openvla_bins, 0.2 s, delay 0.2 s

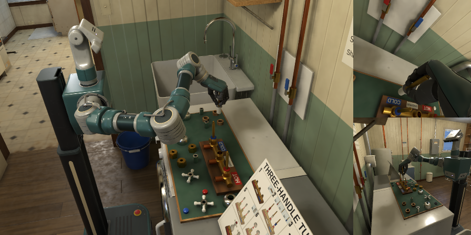R 178 -65 1287, 14 83 54, 99 -6 -15, 0, tips 15 40 124, 24 55 125, 6 54 125, -10 43 56, -22 42 51. Base. Camera 903, -6 -83 -55

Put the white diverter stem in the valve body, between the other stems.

126 151 102 128 128 128 0 128 128 128 128 128 128 128 128 128 128 128 128 128 128 128 128 128 128
